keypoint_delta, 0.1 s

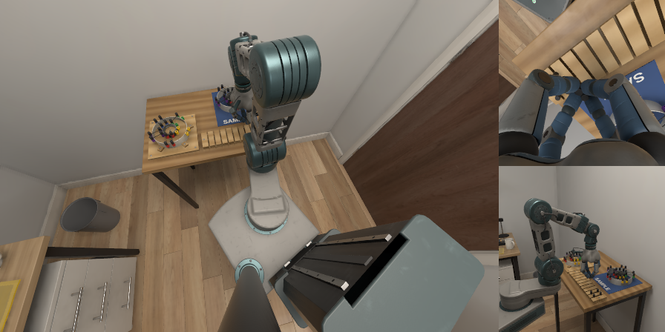R -15 555 524, 3 100 2, -37 -1 93, 17, tips 0 -17 156, 11 0 157, 0 19 156, -11 0 157. Base. Camera 651, 0 89 46, 100 0 0

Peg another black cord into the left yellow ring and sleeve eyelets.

R448492494498500516503500485t500527483i461500467m500459469r540500466 B500500500
